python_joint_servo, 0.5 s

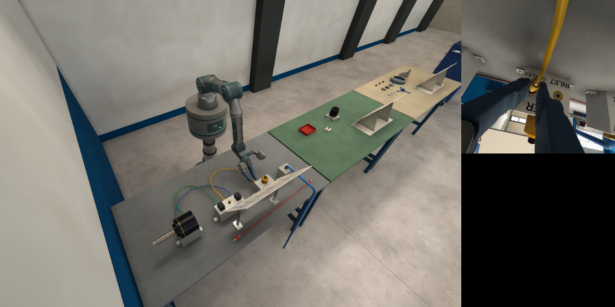R joints 1 65 103 -9 -39 2, 723 7 61, 77 8 -63, -11 99 0, 15. Torso joints 369. Base. Camera 1365 -582 1196, -59 36 -72, 50 86 2
arm.servo_j([0.026, 1.141, 1.799, -0.159, -0.687, 0.038])
arm.gripper.move(0.015)
torso.move(0.369)
base.move(0.000, 0.000, 0.000)

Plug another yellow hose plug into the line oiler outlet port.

arm.servo_j([0.022, 1.156, 1.734, -0.170, -0.641, 0.052])
arm.gripper.move(0.000)
